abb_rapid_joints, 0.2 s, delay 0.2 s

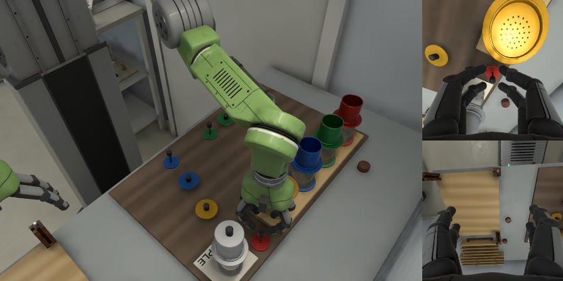R joints 22 -41 66 91 115 154 2, 344 -305 214, 0 0 -100, 0 100 0, 126, tips 18 -74 147, 18 74 147, -18 74 147, -18 -74 147. L joints -16 34 8 43 148 102 11, 595 48 78, 0 0 -100, 89 45 0, 21, tips 18 18 146, 18 -19 147, -18 -19 147, -18 19 147. Torso joints 847. Base. Camera 786 -260 702, -50 46 -73, 72 70 -5
T_ROB_R: MoveAbsJ [22.2,-41.4,65.8,90.7,114.7,154.1,2.4], vmax, fine, tool0;
T_ROB_R: g_MoveTo 126.1;
T_ROB_R: Set_thumb [18.4,-73.8,146.7];
T_ROB_R: Set_index [18.4,73.7,146.7];
T_ROB_R: Set_middle [-18.4,73.7,146.7];
T_ROB_R: Set_ring [-18.4,-73.7,146.7];
T_ROB_L: MoveAbsJ [-16.2,34.0,7.9,43.0,148.1,102.4,10.8], vmax, fine, tool0;
T_ROB_L: g_MoveTo 20.9;
T_ROB_L: Set_thumb [18.2,18.0,146.3];
T_ROB_L: Set_index [18.4,-18.9,146.7];
T_ROB_L: Set_middle [-18.4,-18.8,146.8];
T_ROB_L: Set_ring [-18.4,18.8,146.7];
Set_torso [847.5];
Set_base [0.0,0.0,0.0];

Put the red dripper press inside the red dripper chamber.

T_ROB_L: MoveAbsJ [-16.2,36.4,5.0,40.1,150.2,97.6,13.0], vmax, fine, tool0;
T_ROB_L: g_MoveTo 13.9;
T_ROB_L: Set_thumb [18.2,14.0,146.3];
T_ROB_L: Set_index [18.4,-13.9,146.7];
T_ROB_L: Set_middle [-18.4,-13.8,146.8];
T_ROB_L: Set_ring [-18.4,13.8,146.7];
Set_base [0.1,-0.1,0.0];
